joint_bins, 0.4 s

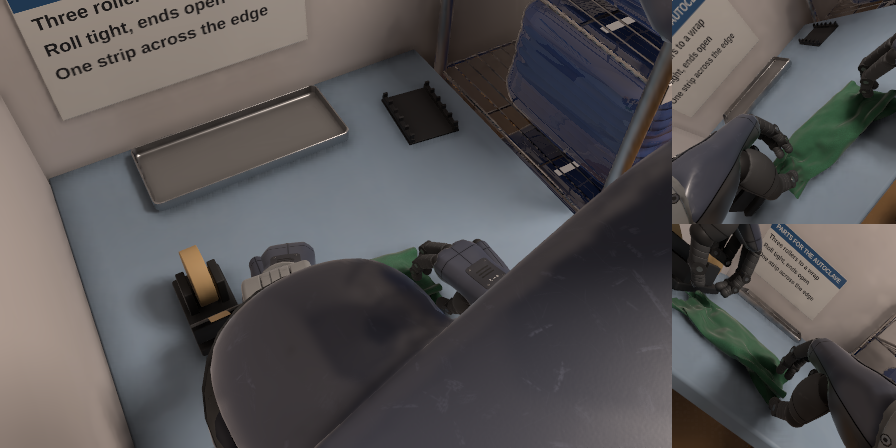R joints 19 -45 -30 111 -30 -7 9, 346 -53 875, 46 8 -88, 87 14 47, 33, tips 15 23 124, 24 71 125, 6 71 125, -10 40 66, -21 39 60. L joints 2 -13 -10 124 5 -72 -11, 378 124 919, 5 -2 -100, -95 32 -5, 24, tips 15 -28 124, 24 -66 125, 7 -67 125, -10 -40 66, -21 -39 59. Torso joints 660. Base. Camera -54 265 1643, 57 -25 -78, -44 -90 -3

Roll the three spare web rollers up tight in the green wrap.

127 122 131 129 127 132 127 104 128 128 128 128 128 128 128 128 128 128 128 128 128 128 128 128 128 128 128 128 128 128 61 128 128 128 128 128 128 128 128 128 128 128 128 128 128 128 128 128 128 128
